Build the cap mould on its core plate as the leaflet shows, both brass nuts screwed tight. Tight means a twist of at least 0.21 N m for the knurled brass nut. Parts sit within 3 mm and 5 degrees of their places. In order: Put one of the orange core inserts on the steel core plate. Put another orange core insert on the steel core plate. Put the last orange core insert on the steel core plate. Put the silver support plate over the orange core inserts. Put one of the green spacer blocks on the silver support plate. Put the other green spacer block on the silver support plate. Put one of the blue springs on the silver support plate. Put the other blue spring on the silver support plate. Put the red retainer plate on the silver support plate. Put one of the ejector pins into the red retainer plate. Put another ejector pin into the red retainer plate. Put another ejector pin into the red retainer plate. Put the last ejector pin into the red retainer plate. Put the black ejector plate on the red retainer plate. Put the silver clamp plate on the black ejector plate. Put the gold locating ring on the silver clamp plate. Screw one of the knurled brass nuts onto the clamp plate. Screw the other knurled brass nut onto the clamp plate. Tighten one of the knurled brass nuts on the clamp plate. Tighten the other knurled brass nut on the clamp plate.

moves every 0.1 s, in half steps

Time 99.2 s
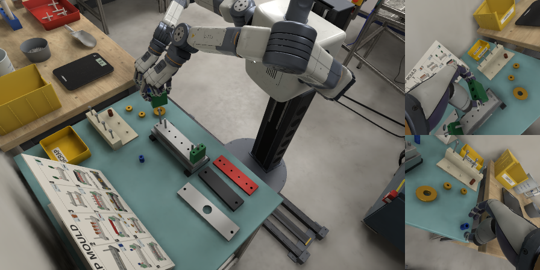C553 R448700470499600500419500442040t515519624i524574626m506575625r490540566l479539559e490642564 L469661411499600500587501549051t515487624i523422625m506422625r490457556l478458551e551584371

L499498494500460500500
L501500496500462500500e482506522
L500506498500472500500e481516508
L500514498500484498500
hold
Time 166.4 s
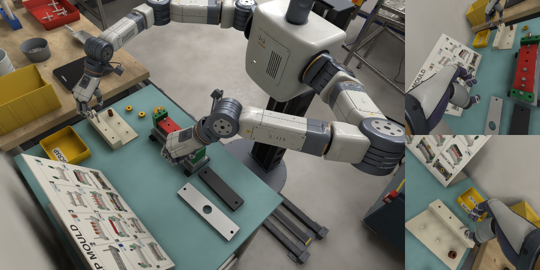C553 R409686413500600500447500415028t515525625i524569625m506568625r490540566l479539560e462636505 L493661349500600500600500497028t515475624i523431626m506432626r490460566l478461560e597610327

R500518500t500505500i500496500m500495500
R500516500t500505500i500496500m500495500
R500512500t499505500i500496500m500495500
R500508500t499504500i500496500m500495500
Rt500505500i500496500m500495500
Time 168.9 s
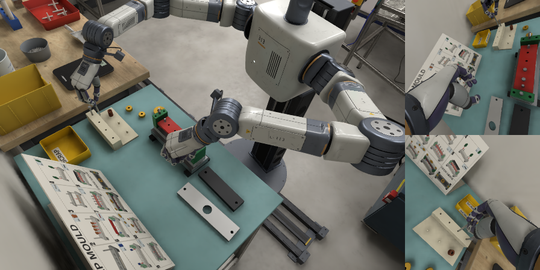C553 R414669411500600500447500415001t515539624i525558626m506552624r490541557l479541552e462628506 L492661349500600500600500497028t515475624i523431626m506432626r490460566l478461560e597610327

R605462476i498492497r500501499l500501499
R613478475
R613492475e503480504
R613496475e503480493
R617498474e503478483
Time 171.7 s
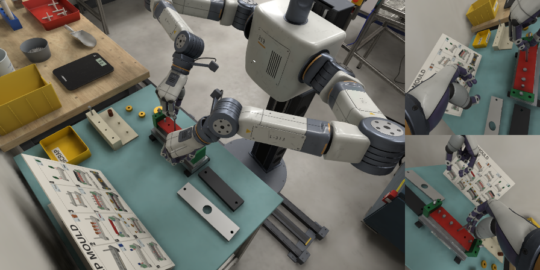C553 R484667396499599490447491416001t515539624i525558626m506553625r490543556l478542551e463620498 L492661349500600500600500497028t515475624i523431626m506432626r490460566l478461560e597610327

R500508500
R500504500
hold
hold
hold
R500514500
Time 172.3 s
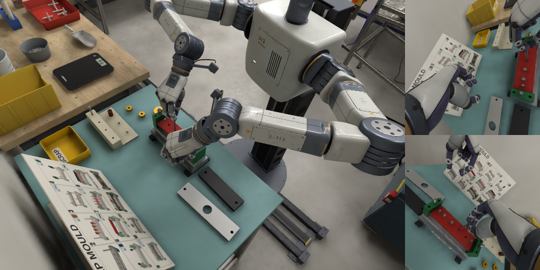C553 R484668396499599490447491416001t515539624i525557625m506553625r490543556l478542551e463621498 L492661349500600500600500497028t515475624i523431626m506432626r490460566l478461560e597610327

R500528500
R500534500
R500530500
R500524500
R500518500
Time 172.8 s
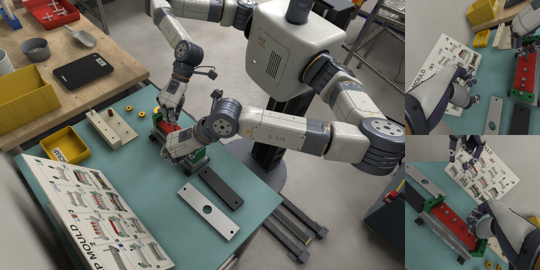C553 R484675396499600490447491416001t515539624i525557625m506553625r490543556l478542551e462625498 L492661349500600500600500497028t515475624i523431626m506432626r490460566l478461560e597610327

R500512500
R500510500
R500514500
R500518500e498504502
R500524500e500508498
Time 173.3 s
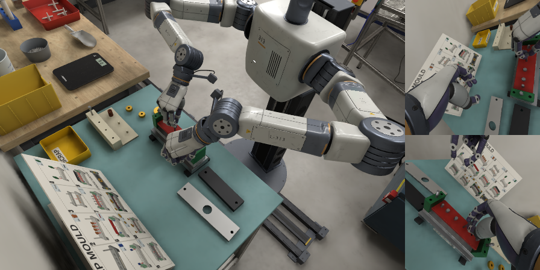C553 R484679396499599490447491416001t515539624i525557625m506553625r490543556l478542551e462627498 L492661349500600500600500497028t515475624i523431626m506432626r490460566l478461560e597610327

R500528500e500510498
R500528500
R500522500t503510497
R500516500
R500514500
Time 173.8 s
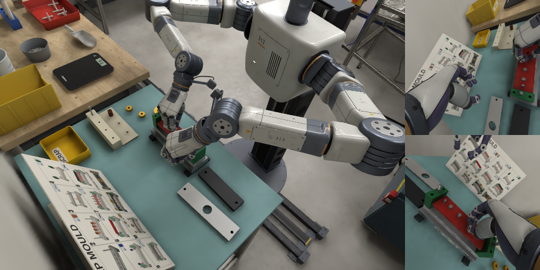C553 R484684396499599490447491416001t515539624i525557625m506553625r490543556l478542551e462630497 L492661349500600500600500497028t515475624i523431626m506432626r490460566l478461560e597610327

hold
hold
R500502500
Rt501508498i498493498
Rt501503499i499497499m500499500
Rt500499500i500501500m500501500
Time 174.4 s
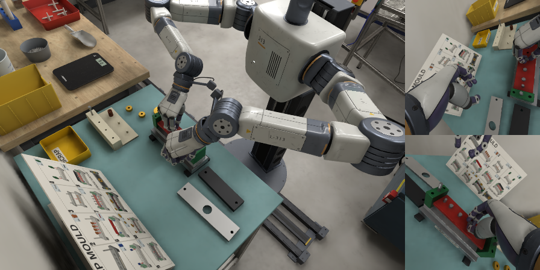C553 R484685396499599490447491416002t515539624i525558625m507553625r490543556l478542551e462630497 L492661349500600500600500497028t515475624i523431626m506432626r490460566l478461560e597610327

Rt500497500i500503500m500503500
Rt500495500i500504500m500505500
Rt500483500i501513499m500518500r500500503l500499501
R500502500t500480500i499514500m500518500r500499504l500498505
Rt499480500i499508500m500512500r500496505l500499504
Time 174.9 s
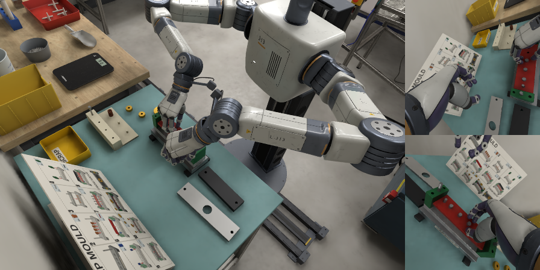C553 R484685396499599490447491416027t516527624i526570625m507568625r490543558l478540552e462630497 L492661349500600500600500497028t515475624i523431626m506432626r490460566l478461560e597610327

Rt499486499i498501500r500498505l500500505
Rt499494500r499500504l501499504
R500498500t500504500r500501503l501499504
R500486500t500507501r500500502
R498470500r500500502
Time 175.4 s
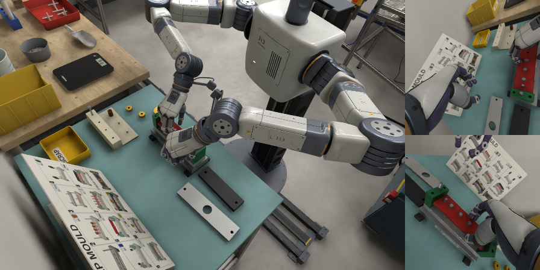C553 R484685396499599490447491416038t515519624i524572625m507572625r490541564l479539559e462630497 L492661349500600500600500497028t515475624i523431626m506432626r490460566l478461560e597610327

R488454502t500504500r500499501l500500501
R475448507t500502500
R448448515r500500501
R423456522502500500500e503478544
R404466528504500499500e504482548
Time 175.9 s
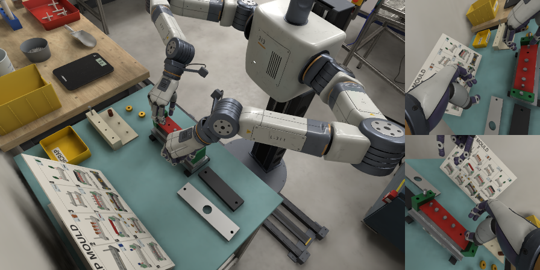C553 R474673398499600490447491416034t515522624i524572625m507572625r490540566l479539560e463625504 L493660349500600500600500497028t515475624i523431626m506432626r490460566l478461560e597610327

R396480532504500499500e504492548
R394490532504500499500
R396496530
R394500530504500501500
R392502530504500501500
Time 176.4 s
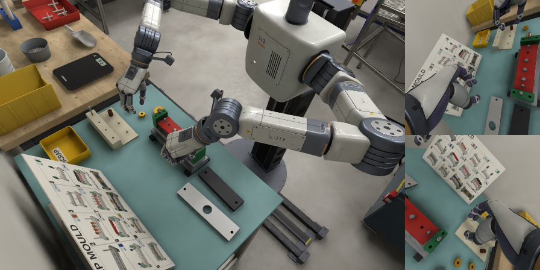C553 R448670407499600494447495415034t515522624i524572625m507572625r490541566l479539560e463625514 L492661349500600500600500497028t515475624i523431626m506432626r490460566l478461560e597610327

R392500530504500501500
R394500530504500499500e501502506
R394502530
R394502530504500501500
R396512532
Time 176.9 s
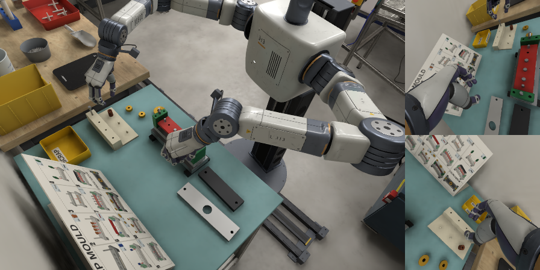C553 R420670415500600497447498415034t515522624i524572625m507572625r490541566l479539560e463627514 L493661349500600500600500497028t515475624i523431626m506432626r490460566l478461560e597610327

R400520529504500501500
R412532526
R432540518
R458546513
R479542506
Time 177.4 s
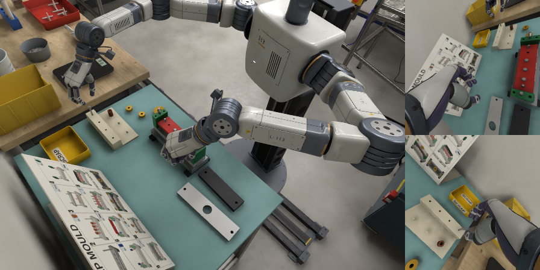C553 R401679421500600499448500415034t515522624i524572625m507572625r490541566l479539560e462633508 L492661349500600500600500497028t515475624i523431626m506432626r490460566l478461560e597610327

R491536504502502500500e501508496
R498528500
R500516500
hold
hold
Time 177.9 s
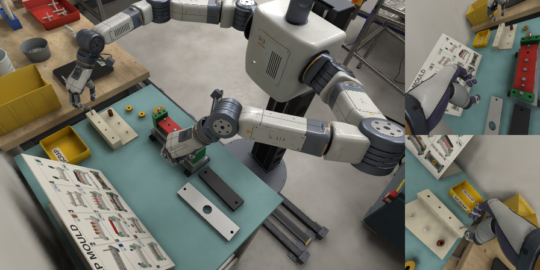C553 R400685422501600500447500415034t515522624i524572625m507572625r490541566l479539560e462635507 L492661349500600500600500497028t515475624i523431626m506432626r490460566l478461560e597610327

R500500500
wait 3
R500510500t500504500i500496500m500496500
R500518500
R500522498t500504500i500496500m500496500
R500520498t500504500i500496500m500496500
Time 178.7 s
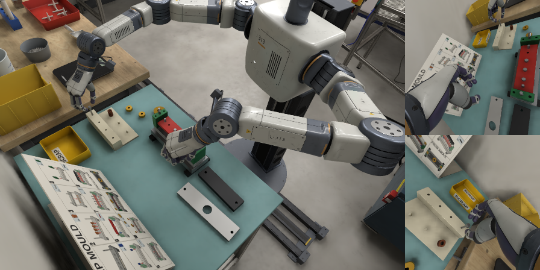C553 R400688421500600500447500415026t515526624i524567625m507568625r490541566l479539560e462636507 L492661349500600500600500497028t515475624i523431626m506432626r490460566l478461560e597610327

R502516500500498502500i500496500m500496500
R502512500t500504500i500496500m500496500
Rt500504500i500496500m500496500
R500504500i500496500m500496500
Rt500504500i500496500m500495500
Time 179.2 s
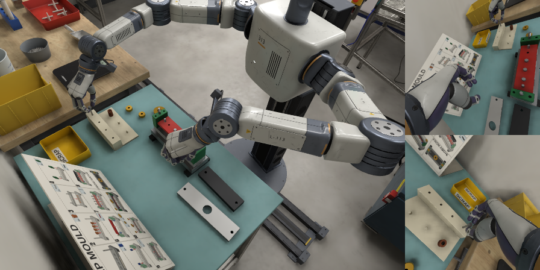C553 R400690421499600500448500415014t515532624i524561625m506561625r490541566l479539560e462637507 L492661349500600500600500497028t515475624i523431626m506432626r490460566l478461560e597610327

Rt500504500i500496500m500495500
Rt500504500i500495500m500495500
Rt500504500i500495500m500495500
Rt499504500i500495500m500495500
Rt500499500m499500500
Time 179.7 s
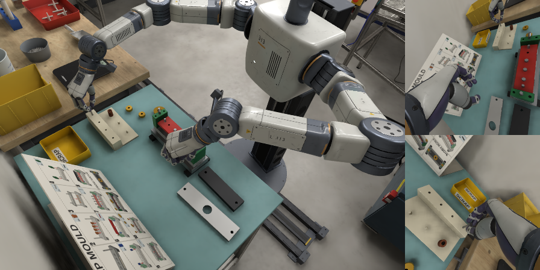C553 R400690421500600500448500415005t515535625i524555626m507555626r490541566l479539560e462637507 L492661349500600500600500497028t515475624i523431626m506432626r490460566l478461560e597610327

Rt500505498i499499499m500498499r500500499l500500499
Rt501510497i499498499m500497498r500500497l500500498
Rt501512496i499497498m500496497l501500497
Rt501508498m499496498r500500497
Rr500500497l501501497
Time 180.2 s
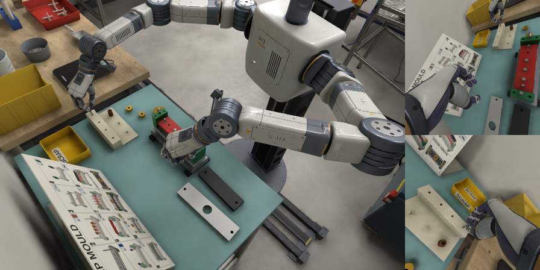C553 R400690421500600500448500415004t516537624i524556625m506556625r490540563l479539557e462637507 L492661349500600500600500497028t515475624i523431626m506432626r490460566l478461560e597610327

R500498500r500500497
R500486500r500500497l500500498
R500472500r500500497l500500498
R500456500t500508497l500500498
R502442500r500501497l500501498
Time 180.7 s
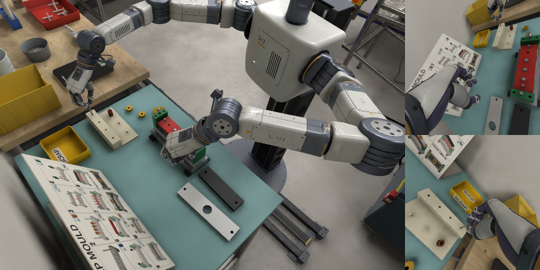C553 R400684421500600500448500415003t515537624i524556625m506555625r490540559l479540553e462635507 L492661349500600500600500497028t515475624i523431626m506432626r490460566l478461560e597610327

R508426498i499495498l500501498
R517412494e503458505
R545414489m500496498r499501499l500501499e505452515
R570424484t501509497l500501499e507458525
R592442479e508464527
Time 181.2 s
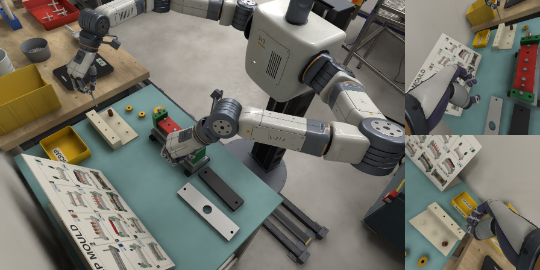C553 R411664419499600500448500415003t515537624i524555625m506555625r490542557l478542551e463626510 L492661349500600500600500497028t515475624i523431626m506432626r490460566l478461560e597610327

R599460475t501510497r500501499
R607476472500500498500
R608486472i499495498r500501499
R611492473t501509497
R609496473e504480497
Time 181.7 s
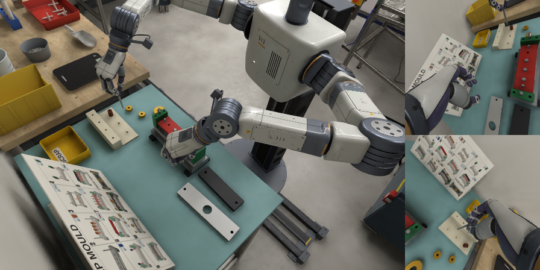C553 R438659412499600500447499415003t515538624i524555625m506555625r490543556l478542551e464620514 L492661349500600500600500497028t515475624i523431626m506432626r490460566l478461560e597610327

R613498473e503476485
R613500473
R612500471
R607500472
R597504476
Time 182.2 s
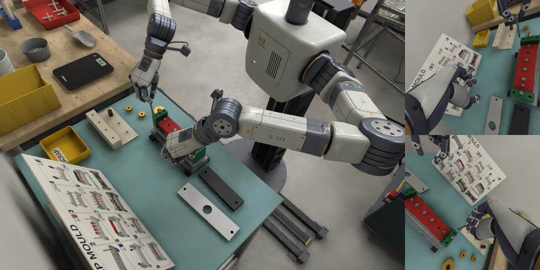C553 R463659405500600500447500415003t515538624i524555625m506555625r490543556l478542551e464616509 L492661349500600500600500497028t515475624i523431626m506432626r490460566l478461560e597610327

R583508479
R562516485e502490469
R541524490e501494477
R520528496
R508526498
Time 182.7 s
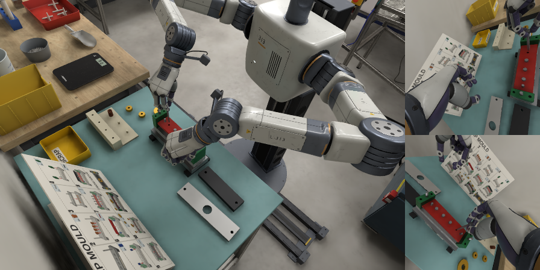C553 R478664401500600500447500415003t515538624i524555625m506555625r490543556l478542551e465614502 L492661349500600500600500497028t515475624i523431626m506432626r490460566l478461560e597610327

R502518500
hold
hold
Ri498494498m500495498
hold
hold
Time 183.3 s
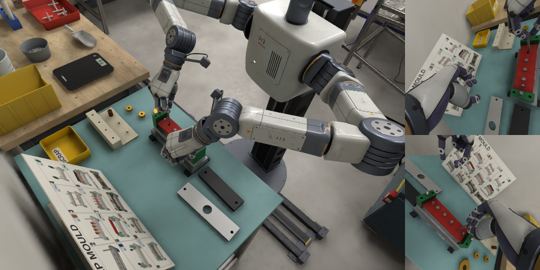C553 R478666401500600500447500415003t515537624i524555625m506555625r490543556l478542551e464615502 L492661349500600500600500497028t515475624i523431626m506432626r490460566l478461560e597610327

hold
R500502502498500502500
R503502504497500507500
R503504504495500507500
R502504502495500507500
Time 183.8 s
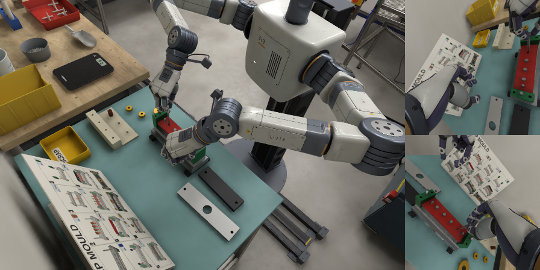C553 R478666401497600498447497415003t515537624i524555625m506554625r490543556l478542551e464615502 L492661349500600500600500497028t515475624i523431626m506432626r490460566l478461560e597610327

R500506502
R500508502
R500508500
R500508500
hold
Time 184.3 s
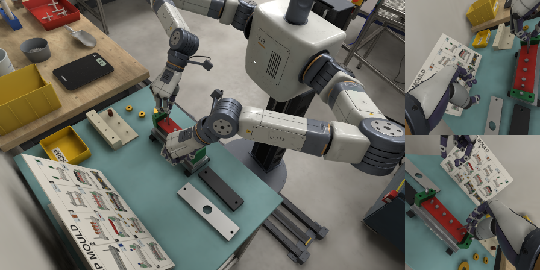C553 R478668402495600497448495415003t515537624i524555625m506554625r490543556l478542551e464616503 L492661349500600500600500497028t515475624i523431626m506432626r490460566l478461560e597610327

R500502500
hold
hold
R500514500
R500528500
R500534500
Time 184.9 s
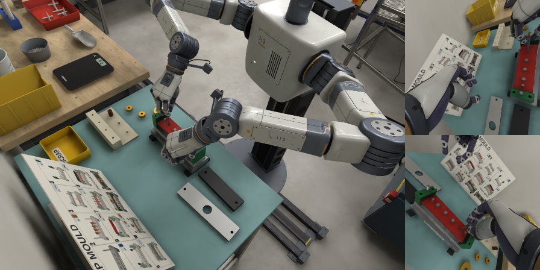C553 R478672402495600497448495415003t515537624i524555625m506554625r490543556l478542551e464618502 L492661349500600500600500497028t515475624i523431626m506432626r490460566l478461560e597610327

R500530500
R500524500
R500518500
R500512500
R500510500
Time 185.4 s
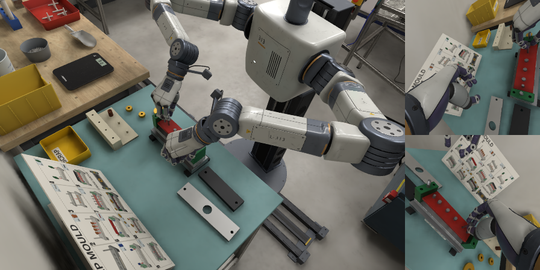C553 R478677402495600497448495415003t515537624i524555625m506554625r490543556l478542551e463621502 L492661349500600500600500497028t515475624i523431626m506432626r490460566l478461560e597610327

R500512500
R500518500
R500524500e499506496
R500528500
R500528500
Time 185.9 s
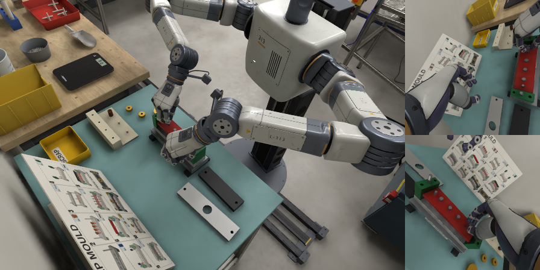C553 R478682402495600497448495415003t515537624i524555625m506554625r490543556l478542551e463623501 L492661349500600500600500497028t515475624i523431626m506432626r490460566l478461560e597610327

R500524502
R500518500
R500514500
hold
hold
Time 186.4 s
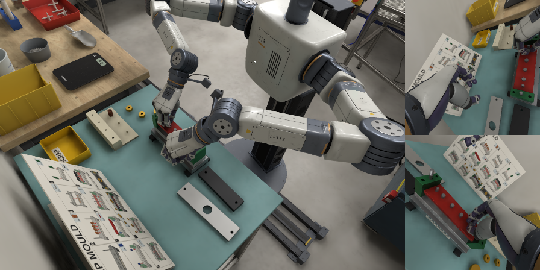C553 R478685402495600497448495415003t515537624i524555625m506554625r490543556l478542551e462626501 L493661349500600500600500497028t515475624i523431626m506432626r490460566l478461560e597610327

hold
Rt500506498i499495498m500497498 L512494500500490500500t500505500i500495500m500494500
Rt500502499i500498499m500499499 L529488500500480500500t500517500i500483500m500482500
Rt500499500i500501500m500501500 L546492503500470500500t500521500i500479500m500479500
Rt500497500i500504500m500503500 L554502505500464500500
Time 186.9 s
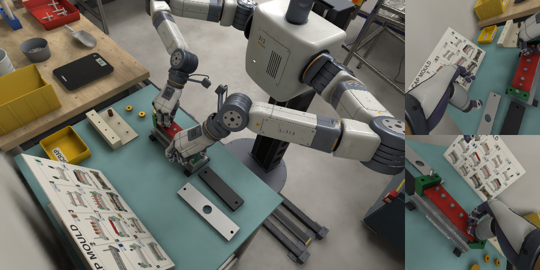C553 R478685402495600497448495415005t515536624i524557625m506556625r490543556l478542551e462626501 L499659349500600500599500513063t515492625i523414626m506414626r490460566l478461560e601608327

Rt500495500i500505500m500505500 L558512504500462500500e544488503
Rt500481501i500515500m500515500r500498504l500498504 L560520504500460500500e541496502
Rt500465500i500528500m500527500r500499504l500499503 L560530504500460498500e535504499
R500500500t500457498i499527501m500529501r500498507l501498506 L560542504500458498500e528512496
R500486500t500469497i500519500l501500503 L558558504500460500500e522518496
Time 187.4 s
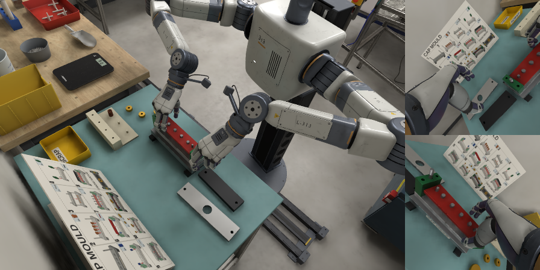C553 R478686402495600497448495415072t515499624i524586626m506585626r490541561l478540556e462626501 L514667350499600500588501547072t515497624i523410626m506410626r490460566l478461560e611609326

R500468500t500494500i500507500r500500504l500500503 L556574503500462500500e515526493
R497450507500502500500t500508501r500500502l500500502 L547592502500466498500e500530490
R493442516502504500500t500510502r500500502 L539604502500472498500e486532491
R480444543502510498500t500506501r500500502 L527606503500482498500e483548487
R469458570502516498500r500500502l501500501 L515596503500490500500e485556487
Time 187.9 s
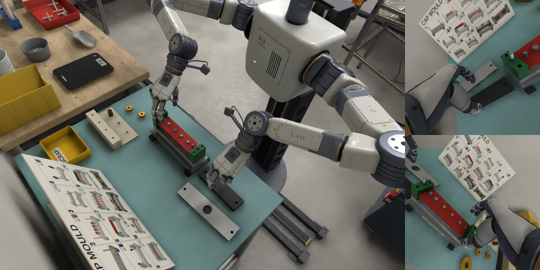C553 R476673408496600498443496418073t515503625i524590626m506590626r490541565l478540558e463620506 L524691350500600500575500566072t515497624i523410626m506410626r490460566l478461560e611617324

R460478592501520496500t500501500 L509578502500494500500
R459498598501520496500 L504556501
R459524596503520495500l500499501e517520594 L500542502
R463548587503518495500e519528584 L500534500
R471574567501514496500e517536562 L500520500
